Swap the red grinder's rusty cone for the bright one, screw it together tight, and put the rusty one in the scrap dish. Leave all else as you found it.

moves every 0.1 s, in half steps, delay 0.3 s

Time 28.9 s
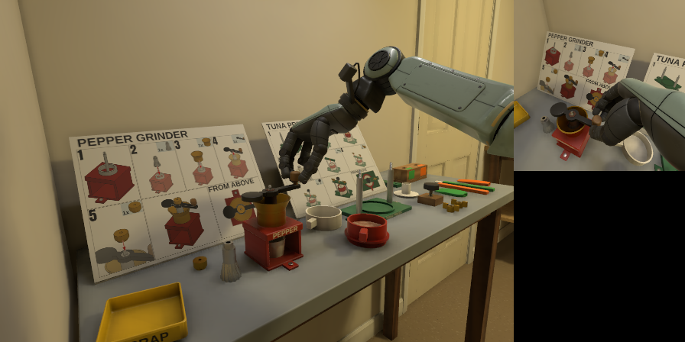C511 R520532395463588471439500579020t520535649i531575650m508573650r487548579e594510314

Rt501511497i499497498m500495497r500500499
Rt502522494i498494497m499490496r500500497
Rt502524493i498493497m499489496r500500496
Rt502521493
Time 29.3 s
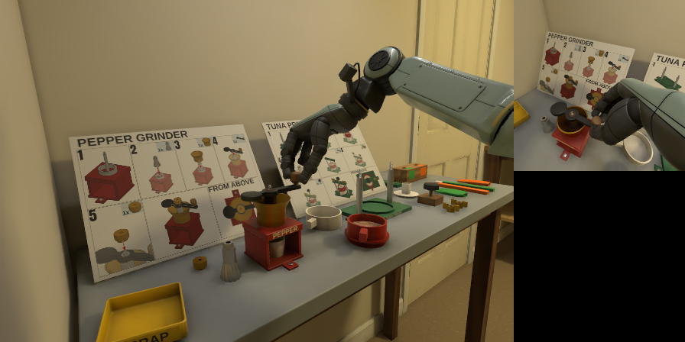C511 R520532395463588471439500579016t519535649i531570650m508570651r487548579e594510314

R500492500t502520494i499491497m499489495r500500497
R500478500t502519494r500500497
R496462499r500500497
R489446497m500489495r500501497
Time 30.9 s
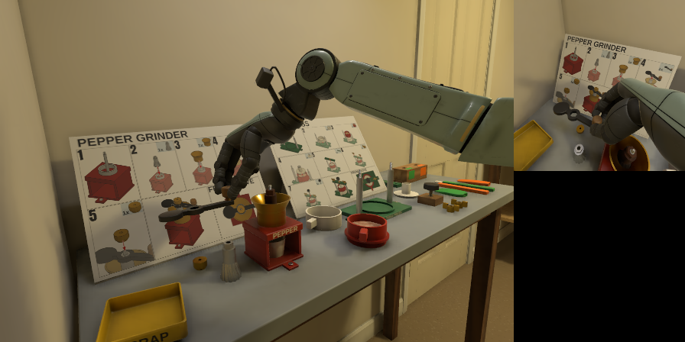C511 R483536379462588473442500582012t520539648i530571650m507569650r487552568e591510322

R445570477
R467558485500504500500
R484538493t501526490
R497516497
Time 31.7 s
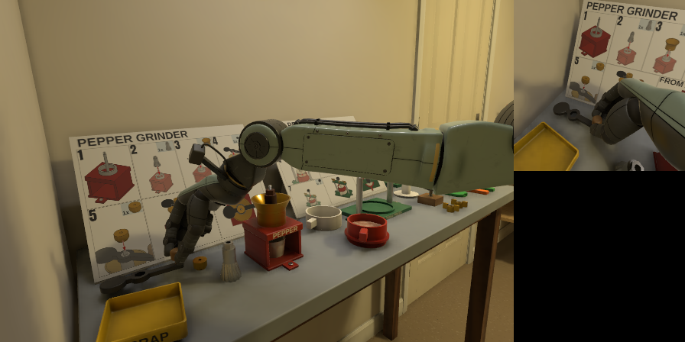C511 R461560370461589474445500584012t520539648i530571650m507569650r487552568e581510326

R501528499509500508500
R504528499506500508500
R503516500506500508500
R501508501
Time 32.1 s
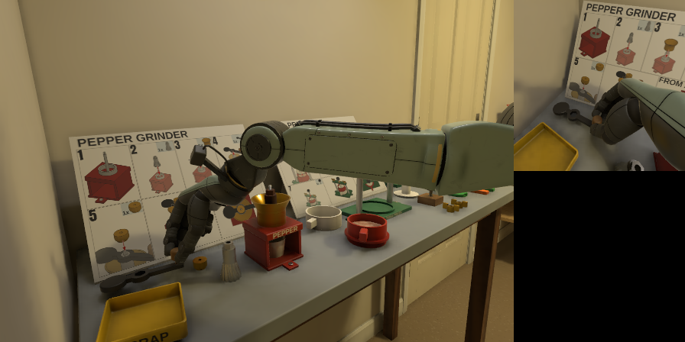C511 R461560370460588475446499584012t520539648i530570650m507569650r487552568e582510325

hold
Rt500526491
hold
Rt500520493i499490496m500490495
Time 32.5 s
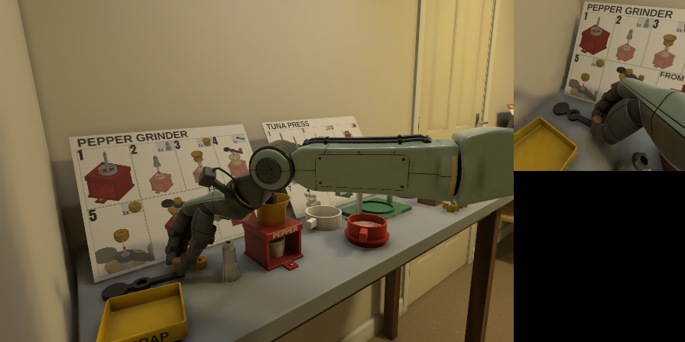C511 R461565370455587480446492584012t520539648i530570650m507569650r487552568e585510324

R500504500499502499500t500507498i500497499m500496499
R500504500499504499500t500499500i500501500m500501500
R500502500499504499500
Ri499501500m500501500
Rt500500499i499501500m500501500
Rt500498500i500503500m500503500
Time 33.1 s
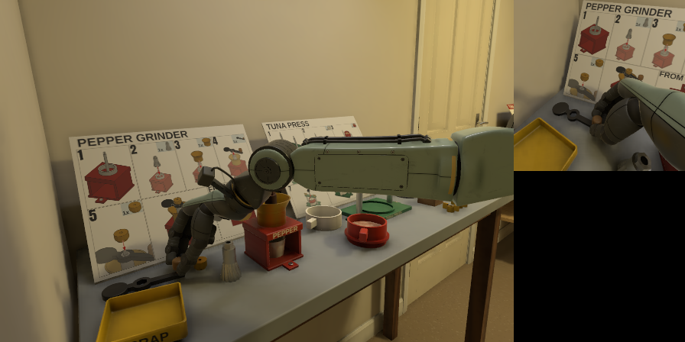C511 R461565370455587480447492584014t520538648i531571650m507570650r487552568e584510324

Rt500494500i500507500m500509500r500498503
Rt500490500i500511499m500512499r500497507
Rt500489500i500511500m501513500r500497508
R500496500t500489500i500511500m501511500r500498507
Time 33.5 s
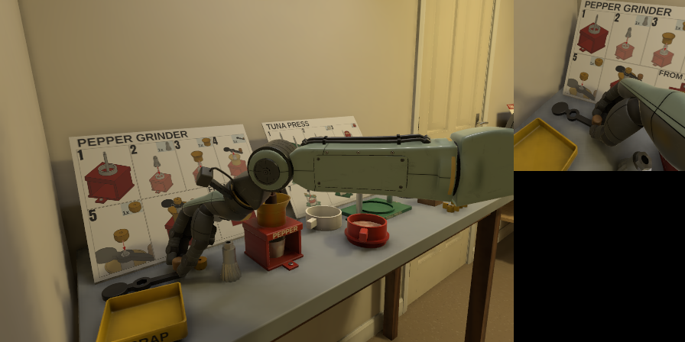C511 R461565370456587480448493585019t520536648i530574650m507573650r487552568e584510324

R510480504501498501500t500490500i500510500m501511500r500499505
R520462508t500489500i500511500m500511500r500500504
R531448511500512500500t500489500i500511500m500511500
R536440512497526500500t500488500i500511500m500511500
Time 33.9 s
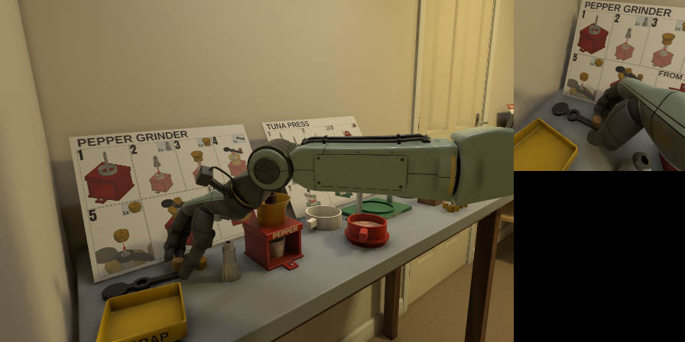C511 R461564370456587480447493585046t520523648i530588650m508588650r487548577e584510324

R541440512497534500500t500488500i500511500m500511500
R544442512499536499500t500488500i500511500m500511500
R548446511499536499500t500489500i500511500m500511500
R552450512497536500500t500493500
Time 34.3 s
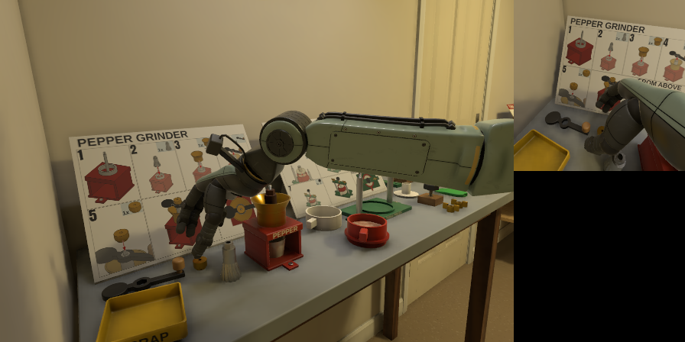C511 R467554372453587484455493589069t519511649i530600650m508600650r487548580e590510322

R557454511496536499500t500497500
R558456512497534497500
R562462511497534497500
R565470511496536499500
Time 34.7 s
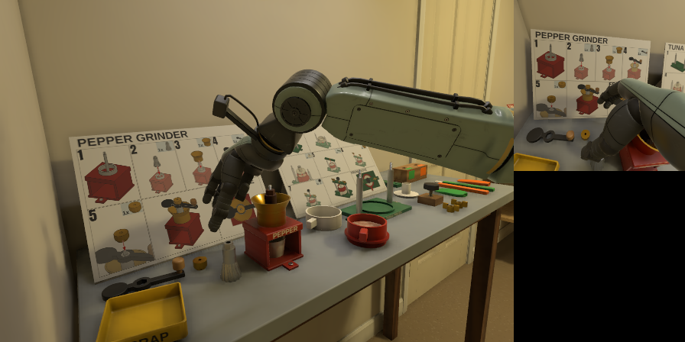C511 R478542375450587495482495598097t519498649i530613650m508613650r487548580e596510320

R568476510497536500500
R571482510497536497500
R571492510497536497500
R565502511497534497500
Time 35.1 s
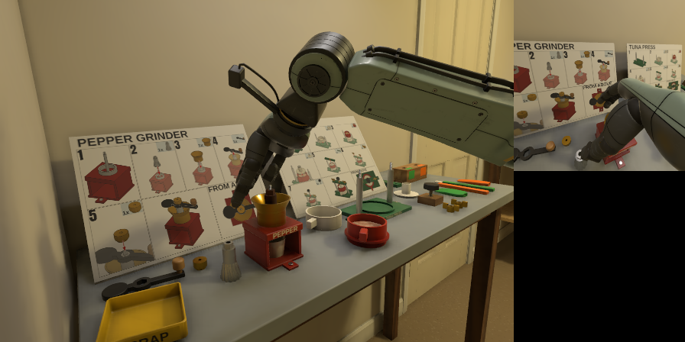C511 R494533379451587508512498599098t519497649i530614650m508614650r487548580e600510318

R547514509499526499500
R526520508499518499500
R510514504
R501504501
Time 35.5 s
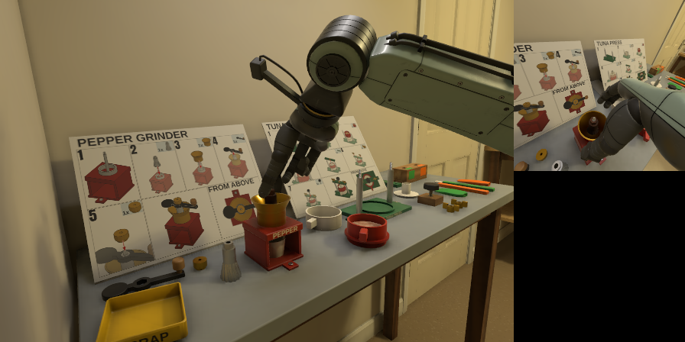C511 R509532381455587518536500593098t519497649i530614650m508614650r487548580e605509317

R500500500501502499500
hold
hold
R494514503t500503500i500498500m500498500
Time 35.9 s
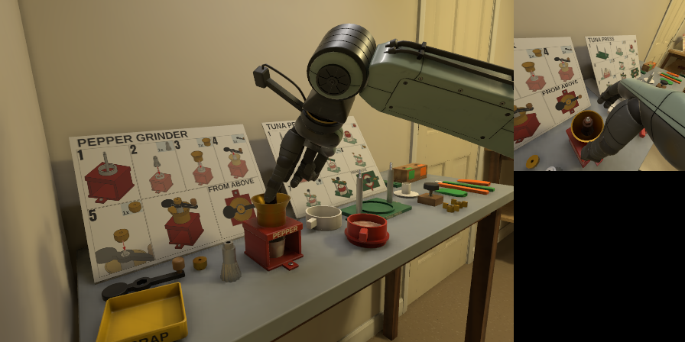C511 R511534382456588520541500591098t519497649i530614650m508614650r487548580e606509317

R486528506t500506500i500495500m500495500
R482534507i500495500
R482536507t500505500i500495500m500495500
R486530506t500505500i500495500m500495500
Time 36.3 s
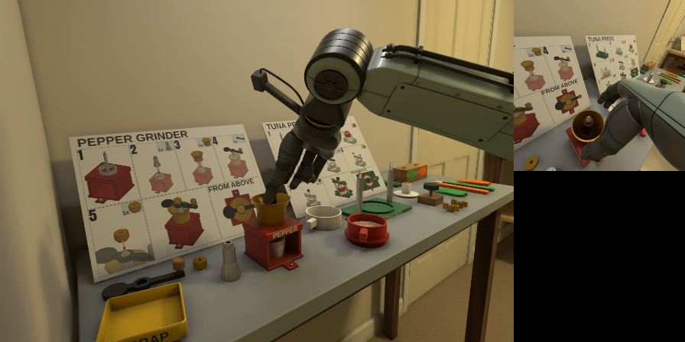C511 R511535382457588521542499591097t519498649i530614650m508614650r487548580e605509317

R490520504t500505500i500495500m500495500
R494510503t500505500i500495500m500495500
Rt500505500i500495500m500495500
Rt500505500i500495500m500495500
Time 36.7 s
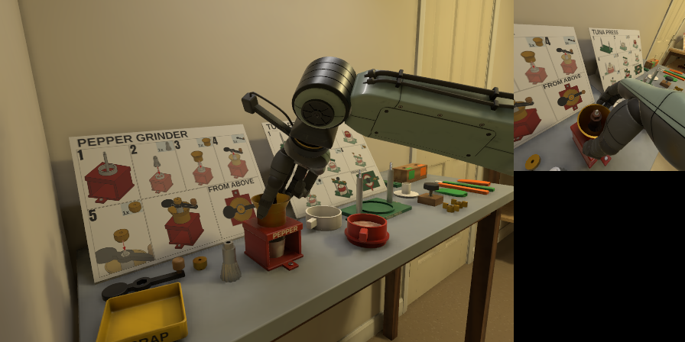C511 R507543384457588521542499591084t520504649i530607650m508608650r487548580e603509318

Rt500505500i501495500m500495500
Rt500504500i501495500m500495500
Rt500504500i500495500m500495500
Rt500504500i499500500m500495500
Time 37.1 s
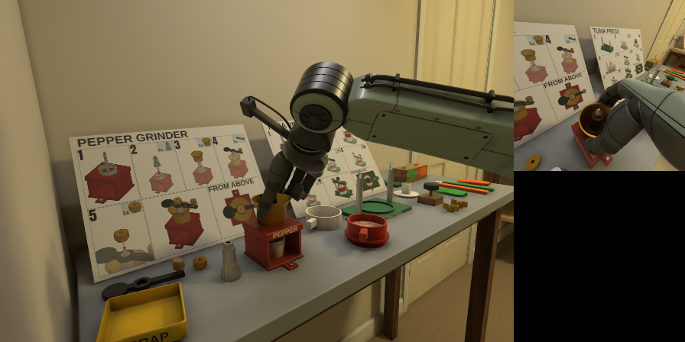C511 R506544384457588521542499591070t520511649i530600650m508601650r487548580e602509318

Rt500499500i500501500m500495500
Rm500495500
Rm500495500
Rm500495500
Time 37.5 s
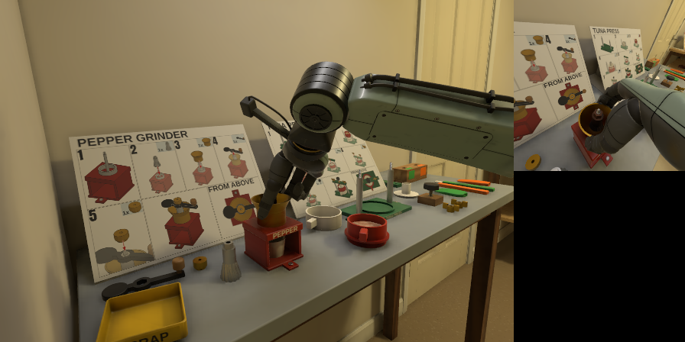C511 R506544384457588521542499591062t519515649i530597650m508595650r487548580e602509318

Rt500507500i500497500m500498499r500500499
Rt501515499i499493500m500496498r500500496
Rt501520498i499491500m500493498
Ri499492499m500492498r500500496
Rt501517498i499490499m500489498r500500497
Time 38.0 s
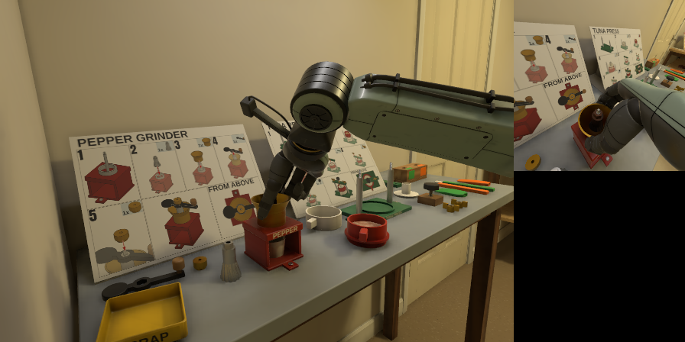C511 R506544384457588521542499591062t519513649i531598650m508590650r487548580e602509318

Ri499489499r500500497
Rt502517498r500500497
Ri500491499r500501497
R499496499
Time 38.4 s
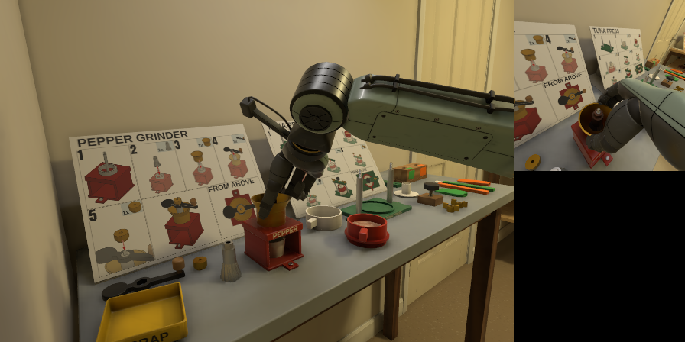C511 R506544384457588521542499591056t519518648i530596650m508590649r487549575e602509318

Rr500501497
hold
hold
R499484499r500501498
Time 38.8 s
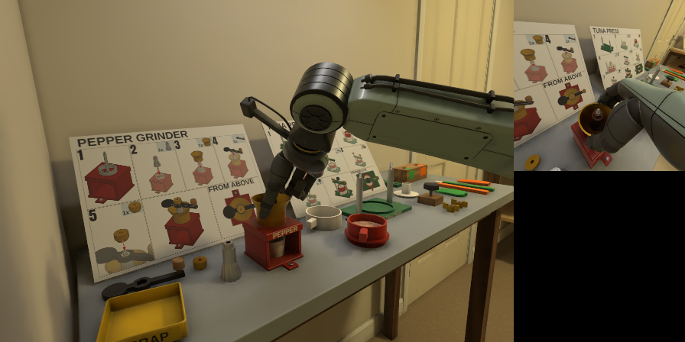C511 R506544385457588521542499591055t519518648i531595650m508589650r487549571e602509318

R499468499
R499448499
R499430499
R501420499
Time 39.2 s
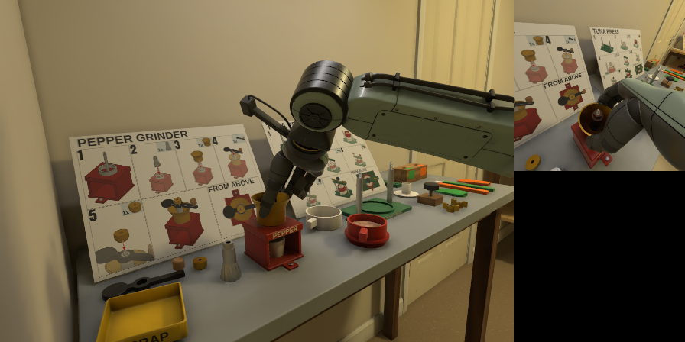C511 R506544384457588521542499591055t519518648i531595650m508589650r487550569e602509318

R501422496
R491444477500502500500
R481476456499506499500
R471510435499508499500
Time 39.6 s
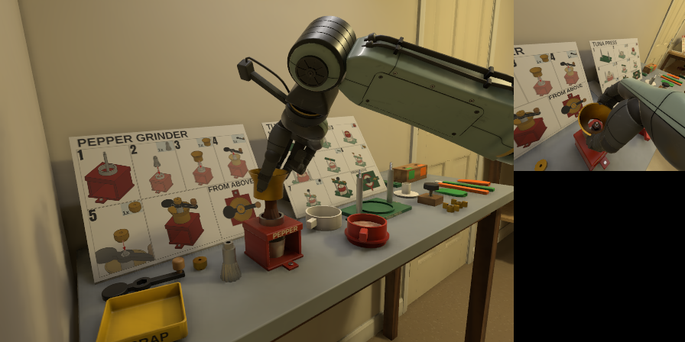C511 R506529384457588521542499591054t519518648i531595650m508588650r487551567e598510319

R466536420500508500500
R466554417500508500500
R468564421499508499500
R471572430499508499500
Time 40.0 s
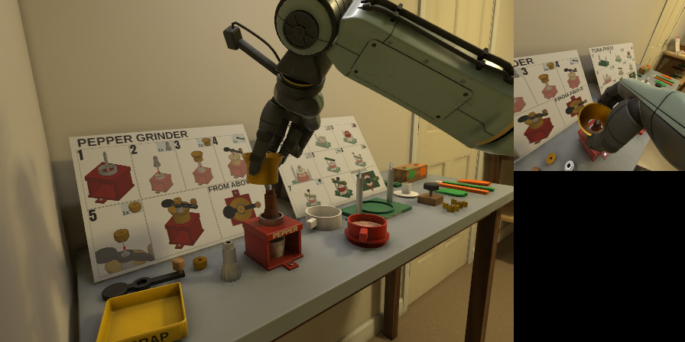C511 R502523375458588522546500589054t519518648i531595650m508588650r487551567e593510321

R474578435497508500500
R477584444497508500500t503517498m499492498r500501500
R482584455499506499500
R490570473499504499500
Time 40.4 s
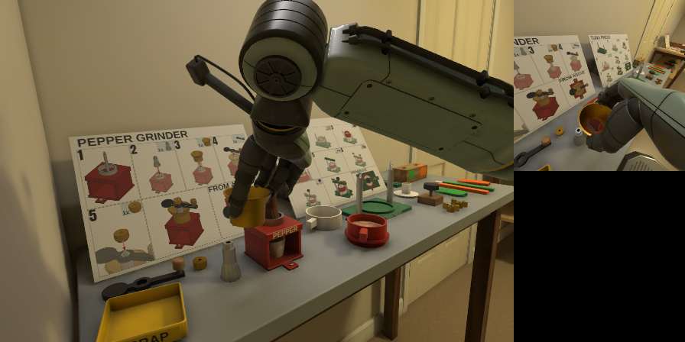C511 R495536358460588526552498586054t519518648i531595650m508588650r487551567e588510321

R496550487497504500500
R500526494
R501506499
hold
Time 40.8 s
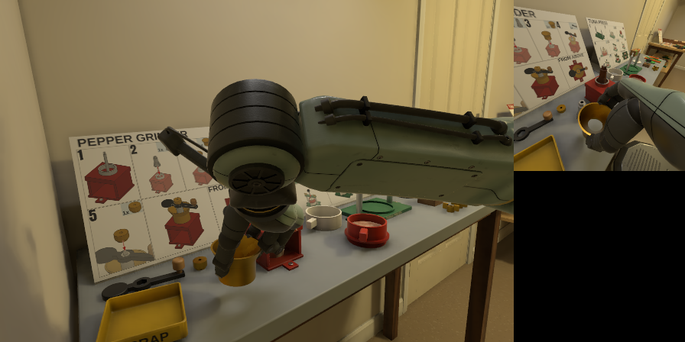C511 R491554349462588528556498583054t520518648i531595650m508588649r487552567e583510320

hold
R500514500500500494500
R499530501501500490500
R497528500500500492500
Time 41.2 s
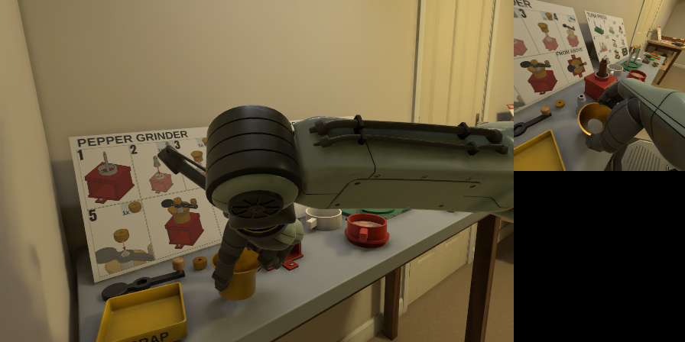C511 R491557348462588528557499582054t520518648i531595650m508588649r487552567e583510320

R500518500498500493500
R501508499
hold
hold
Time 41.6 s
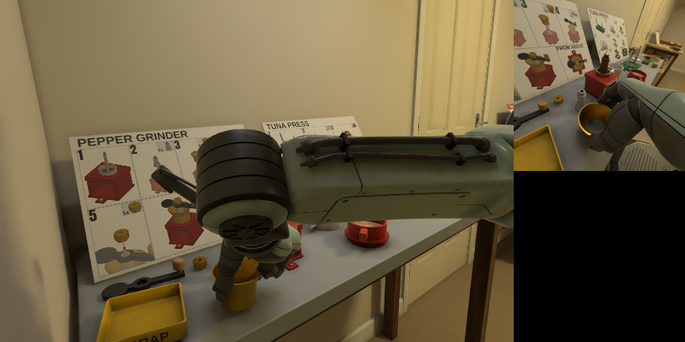C511 R491562348466590528557496582054t520518648i531595650m508588649r487552567e580509320

R500498500
Rt501517497m500493498
hold
hold
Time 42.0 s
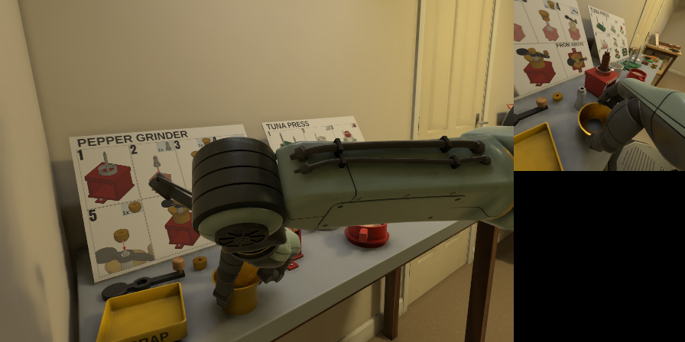C511 R491563348468591527557495582054t520518648i531595650m508588649r487552567e579509319

R501500501
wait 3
R500500500t500508499i499496500m500496499
Rt500499500i500499500m500499500
Ri500501500m500501500
hold
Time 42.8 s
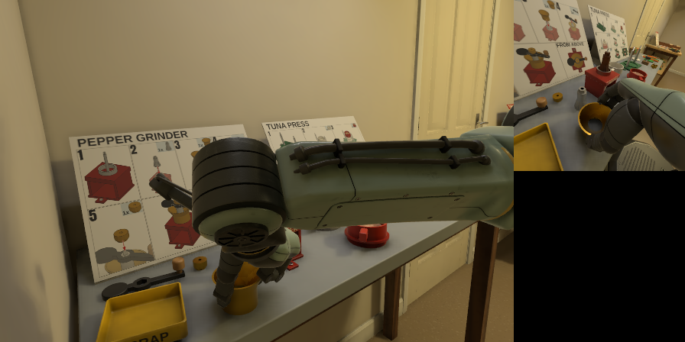C511 R491563348468591527557495582054t520519648i531595650m508588649r487552567e580509320

Rt501500500i500502500m500501500
Ri500502500m500501500
Rt500496500i500505500m500506500r500500501
Rt500491500i500508500m500514500r500498505
Rt500488500i500510500m500516500r500497508
Rt500489500i500511500m500514500r500497508
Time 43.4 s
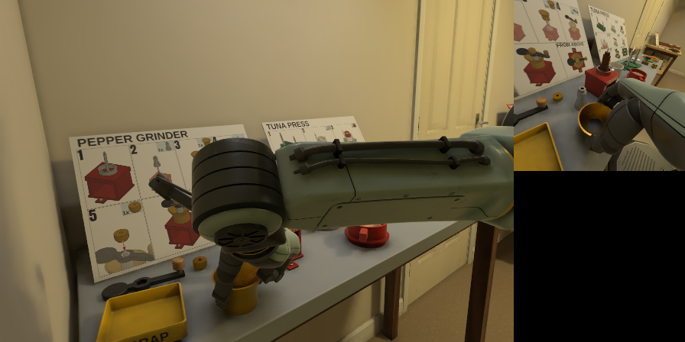C511 R491564348468591528557495582059t520516648i531597650m508590650r487552567e579509319

Rt500491500i500510500m500510500r500499507
Rt500496500i500505500
Ri500501500r500500503
hold
